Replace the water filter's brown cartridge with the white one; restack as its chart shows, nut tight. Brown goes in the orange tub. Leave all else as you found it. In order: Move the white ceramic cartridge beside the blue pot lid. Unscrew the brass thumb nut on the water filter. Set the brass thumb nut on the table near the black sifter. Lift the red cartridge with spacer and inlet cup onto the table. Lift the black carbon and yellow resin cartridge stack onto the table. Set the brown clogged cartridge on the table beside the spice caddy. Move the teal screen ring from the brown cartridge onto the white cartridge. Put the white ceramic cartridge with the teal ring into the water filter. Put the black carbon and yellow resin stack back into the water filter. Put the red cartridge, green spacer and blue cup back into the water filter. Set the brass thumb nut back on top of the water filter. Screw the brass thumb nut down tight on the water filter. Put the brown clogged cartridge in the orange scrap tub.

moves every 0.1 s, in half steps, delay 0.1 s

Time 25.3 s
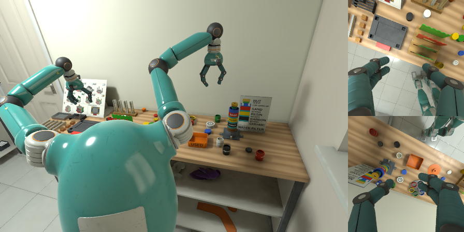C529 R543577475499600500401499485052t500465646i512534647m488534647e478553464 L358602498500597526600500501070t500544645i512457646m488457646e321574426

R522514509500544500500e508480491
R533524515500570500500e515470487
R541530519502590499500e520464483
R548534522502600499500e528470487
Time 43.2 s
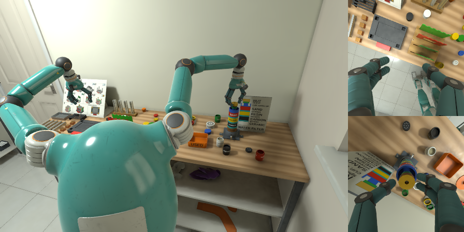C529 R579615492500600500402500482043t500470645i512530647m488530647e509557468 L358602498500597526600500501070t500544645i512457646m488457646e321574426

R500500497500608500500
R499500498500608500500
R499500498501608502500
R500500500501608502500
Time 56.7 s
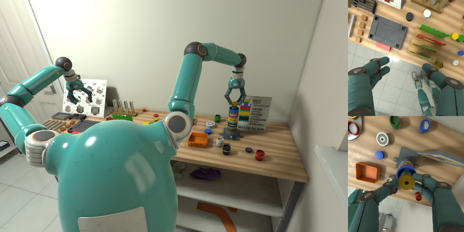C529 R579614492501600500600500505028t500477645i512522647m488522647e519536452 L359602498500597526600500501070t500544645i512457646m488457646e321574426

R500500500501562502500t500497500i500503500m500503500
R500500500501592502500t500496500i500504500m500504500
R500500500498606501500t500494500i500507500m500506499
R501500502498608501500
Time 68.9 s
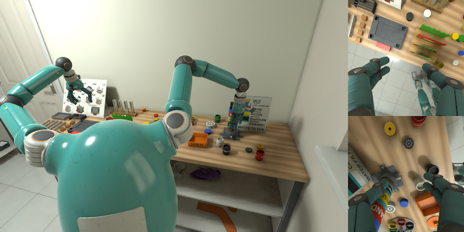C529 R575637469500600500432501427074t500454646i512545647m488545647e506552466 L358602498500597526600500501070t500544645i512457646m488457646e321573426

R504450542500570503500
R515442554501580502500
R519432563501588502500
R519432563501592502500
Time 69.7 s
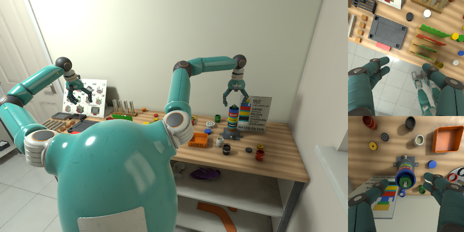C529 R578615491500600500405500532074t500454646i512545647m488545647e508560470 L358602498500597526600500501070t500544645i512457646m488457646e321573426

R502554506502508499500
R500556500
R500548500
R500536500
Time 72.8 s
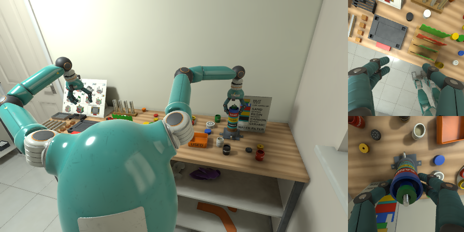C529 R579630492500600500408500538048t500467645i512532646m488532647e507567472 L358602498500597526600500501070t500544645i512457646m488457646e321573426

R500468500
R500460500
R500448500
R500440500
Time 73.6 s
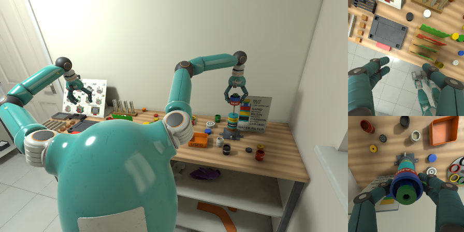C529 R579609492500600500408500538048t500467645i512532646m488532647e508558469 L358602498500597526600500501070t500544645i512457646m488457646e321573426

R498486501
hold
hold
hold
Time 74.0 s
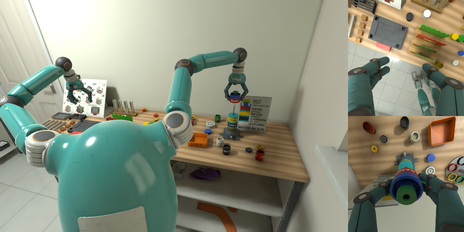C529 R579608492500600500408500538048t500467645i512532646m488532647e508556468 L358602498500597526600500501070t500544645i512457646m488457646e321574426

R500500500
hold
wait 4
R510500487
R523500473
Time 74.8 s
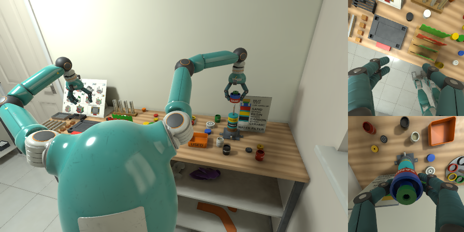C529 R579608492500600500408500538048t500467645i512532646m488532647e509556468 L358602498500597526600500501070t500544645i512457646m488457646e321574426

R536498458
R548502447
R558514434
R564528428
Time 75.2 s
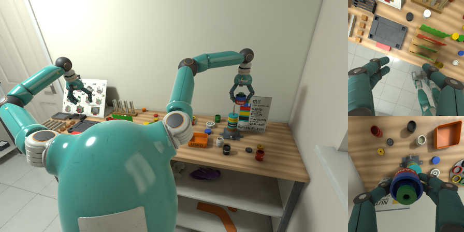C529 R587608482500600501408500538048t500467645i512532646m488532647e516556466 L358602498500597526600500501070t500544645i512457646m488457646e321574426

R565544427
R562556429
R559564432
R557566436
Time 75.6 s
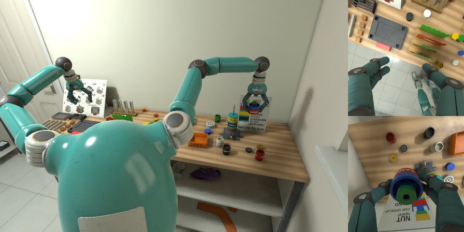C529 R601619467500600501408499538048t500467645i512532646m488532647e529559463 L358602498500597526600500501070t500544645i512457646m488457646e321574426

R555568437
R557568436
R557568436
R557568436
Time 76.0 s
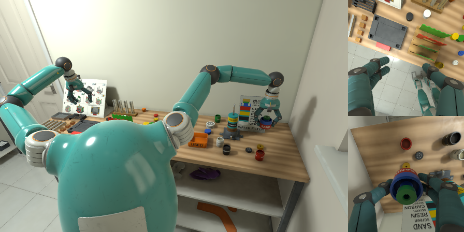C529 R613634453499600500407499538048t500467645i512532646m488532647e542566459 L358602498500597526600500501070t500544645i512457646m488457646e321574426

R556566434
R554566435
R552566439
R548564444
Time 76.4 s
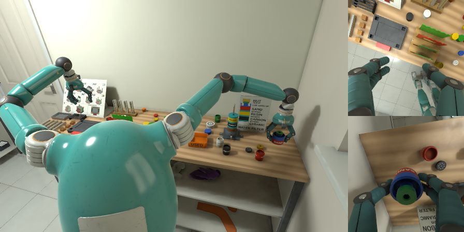C529 R623647441499600500407499538048t500467645i512532646m488532647e552572452 L358602498500597526600500501070t500544645i512457646m488457646e321574426

R535562459500502497500
R521558477
R508548491
R502538499
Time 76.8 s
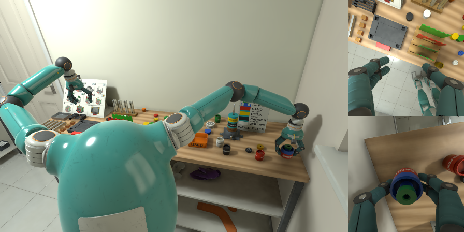C529 R631662432500600501408500538048t500467645i512532646m488532647e562581444 L358602498500597526600500501070t500544645i512457646m488457646e321574426

R500528500
R500518500
R500508500
hold
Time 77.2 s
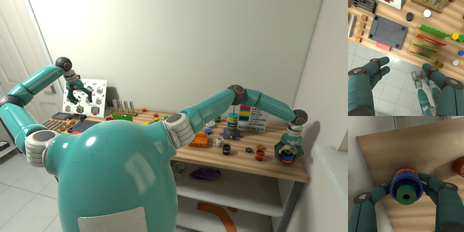C529 R632668432500600501408500538048t500467645i512532646m488532647e563583444 L358602498500597526600500501070t500544645i512457646m488457646e321574426

hold
R500500500
R500502500
hold
hold
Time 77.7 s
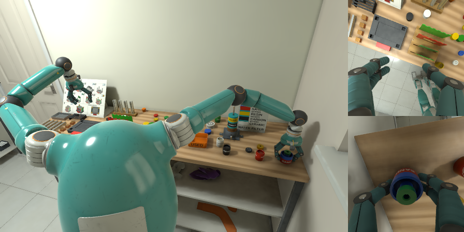C529 R631668432500600501408500538048t500467645i512532646m488532647e563583444 L358602498500597526600500501070t500544645i512457646m488457646e321574426

hold
R500502500
hold
hold
Rt500514497i500489498m500489498
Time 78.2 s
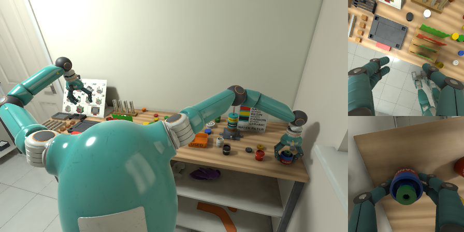C529 R631668432500600501408500538049t500466645i512532646m488533647e563583444 L358602498500597526600500501070t500544645i512457646m488457646e321574426

R500500500t500505499i500496499m500496499
Rt500499500i500501500m500501500
Rt500498500i500502500m500502500
Rt500497500i500503500m500503500
R500498500t500496500i500504500m500504500e499494498
R500488500t500488500i500511500m500512500e500488497
R499474498t500490500m500510500
R498458501
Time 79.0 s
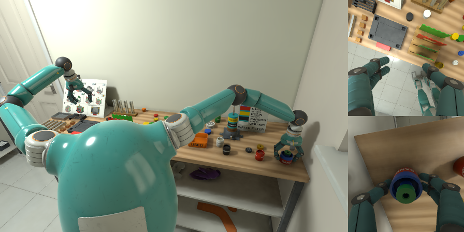C529 R632667432500600501408500538059t500461646i512537647m488538647e563582443 L358602498500597526600500501070t500544645i512457646m488457646e321574426

R497442502
R492436503
R482440503503500500500
R459450508506498498500
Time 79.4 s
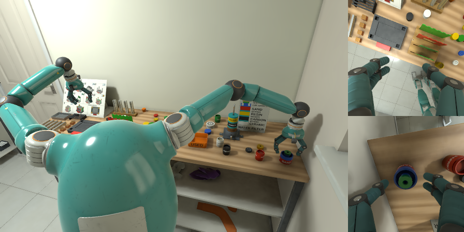C529 R630654432500600501408500539074t500454645i512544646m488545647e559574446 L358602498500597526600500501070t500544645i512457646m488457646e321574426

R437456512511498494500
R419456515514500495500
R412456515515500494500
R409456518515500494500
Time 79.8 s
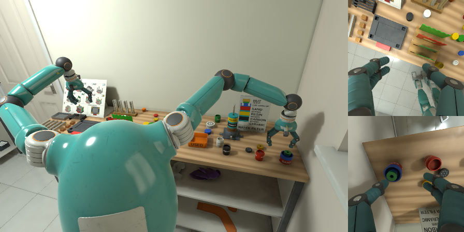C529 R618645435503600508408500538074t500454645i512545646m488545647e549565453 L358602498500597526600500501070t500544645i512457646m488457646e321574426

R407458519515500494500
R410460527516500495500
R413464537516500495500
R422474555518500494500
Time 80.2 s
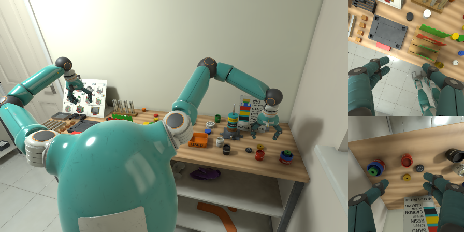C529 R599636439509597521407501538074t500454645i512545646m488545647e532553459 L358602498500597526600500501070t500544645i512457646m488457646e321574426

R432484573518500494500
R446492585516500495500
R455498593516500495500
R459500595516500495500e439494508
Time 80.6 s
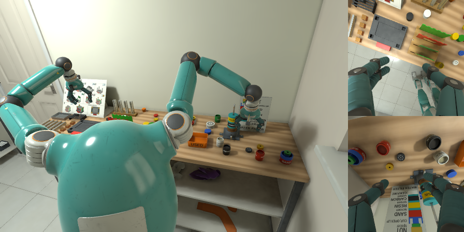C529 R584631454514593533408500538074t500454645i512545646m488545647e514547462 L358602498500597526600500501070t500544645i512457646m488457646e321574426

R460502594516500495500e440496507
R468510588515500494500e452506508 Le500502500
R478520581512500496500
R494534566508500497500
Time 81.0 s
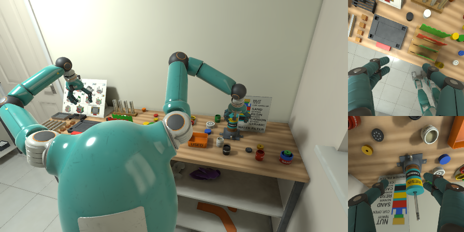C529 R576633476519588544408500538074t500454645i512545646m488545647e500548464 L358602498500597526600500501070t500544645i512457646m488457646e321574426

R508550554
R514550542
R513542535
R512534526
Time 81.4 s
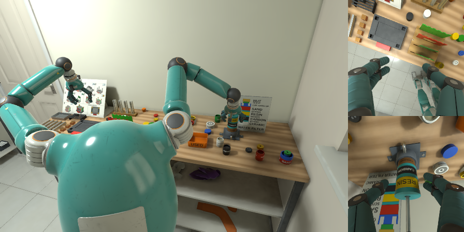C529 R577641486519587546408500538074t500454645i512545646m488545647e501555468 L358602498500597526600500501070t500544645i512457646m488457646e321574426

R509526518
R504514509
hold
hold
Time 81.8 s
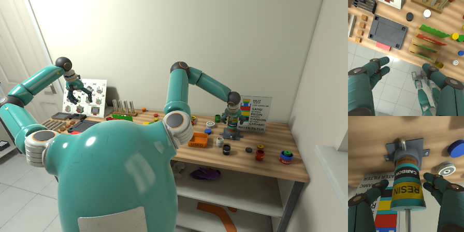C529 R578647491519587546408500538074t500454645i512545646m488545647e503560470 L358602498500597526600500501070t500544645i512457646m488457646e321574426

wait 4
R498502501t500505500i500495500m500495500
R496504501
Rt500505500i500495500m500495500
Rt500505500i500495500m500495500
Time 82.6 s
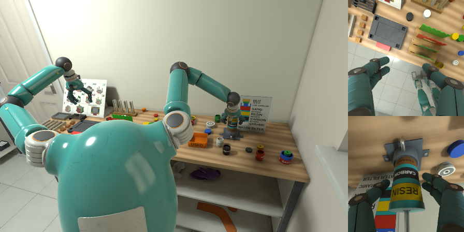C529 R578647491519587546408500538066t500458645i512540646m488541647e502560470 L358602498500597526600500501070t500544645i512457646m488457646e321574426

Rt500505500i500495500m500495500
Rt500505500i500495500m500495500
Rt500505500i500495500m500495500
Rt500505500i500495500m500495500
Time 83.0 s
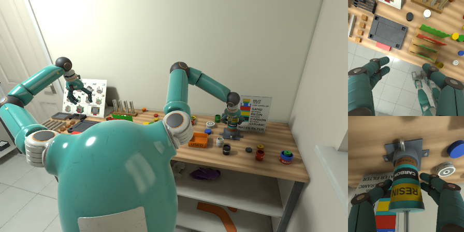C529 R578647491519587546408500538056t500463645i512536647m488537647e502560470 L358602498500597526600500501070t500544645i512457646m488457646e321574426

Rt500505500i500495500m500495500
Rt500499500i500495500m500495500
Rt500502500i500498500m500498500
Rt500508498i500495499m500495499
